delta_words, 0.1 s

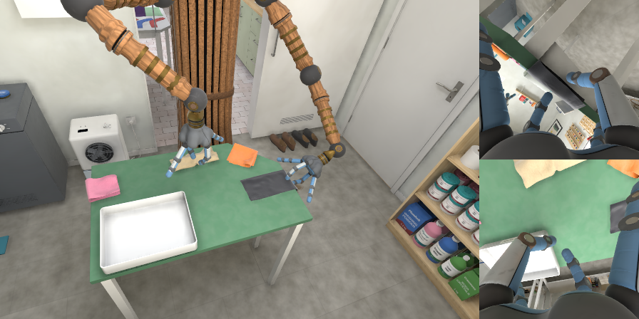R -101 801 793, 0 100 0, 77 0 -64, 23, tips 0 -21 179, 146 0 158, 0 21 179, -146 0 158. L 358 1027 903, -79 50 -35, 46 86 21, 48, tips 0 34 179, 145 0 158, 0 -34 179, -146 0 158. Base. Camera 1860, 7 70 71, 100 -9 0

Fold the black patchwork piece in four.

R right 0 open 1t500500500i500500499m500501499r500500500 L left 8 up 4 near 2 open 1t500500500i501500499m500500500r500500500 B500500500
